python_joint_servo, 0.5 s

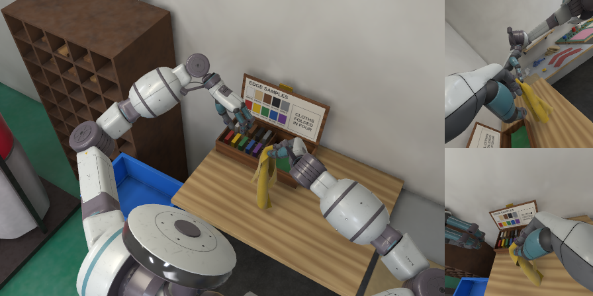R joints 109 45 -76 122 60 -59 112, 674 49 369, 2 75 -66, 98 -15 -14, 0, tips 22 52 154, 32 65 156, 6 61 153. L joints 103 54 -60 91 130 -80 -56, 691 202 397, 0 -31 -95, 10 95 -31, 35, tips 22 -30 153, 30 -85 155, 6 -86 155. Torso joints 486. Base. Camera -220 -305 1524, 54 34 -77, 52 -85 -1
right.servo_j([1.898, 0.793, -1.328, 2.134, 1.056, -1.036, 1.957])
right.gripper.move(0.000)
right.move_thumb(0.022, 0.052, 0.154)
right.move_index(0.032, 0.065, 0.156)
right.move_middle(0.006, 0.061, 0.153)
left.servo_j([1.790, 0.940, -1.042, 1.584, 2.270, -1.404, -0.984])
left.gripper.move(0.035)
left.move_thumb(0.022, -0.030, 0.153)
left.move_index(0.030, -0.085, 0.155)
left.move_middle(0.006, -0.086, 0.155)
torso.move(0.486)
base.move(0.000, 0.000, 0.000)

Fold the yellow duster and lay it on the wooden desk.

right.servo_j([2.001, 0.785, -1.360, 2.077, 1.198, -1.136, 1.649])
right.move_thumb(0.026, 0.085, 0.139)
right.move_index(0.028, 0.040, 0.144)
right.move_middle(0.007, 0.053, 0.149)
left.servo_j([1.717, 1.104, -1.066, 1.804, 2.145, -1.066, -0.757])
left.move_thumb(0.021, -0.030, 0.153)
left.move_index(0.030, -0.086, 0.155)
left.move_middle(0.006, -0.086, 0.154)
